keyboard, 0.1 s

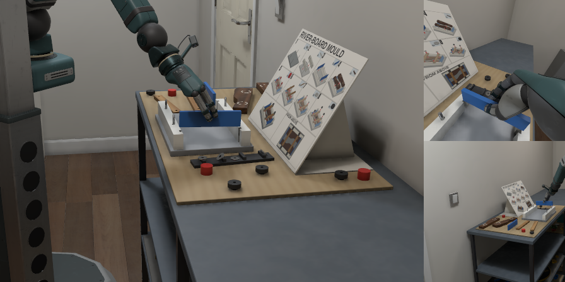R 4 427 1405, 50 85 15, 28 1 -96, 5, tips 16 35 124, 21 56 125, 3 55 126. Base. Camera 1405, 1 34 94, 100 -2 0

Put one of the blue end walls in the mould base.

> d1 f2 w1 x5
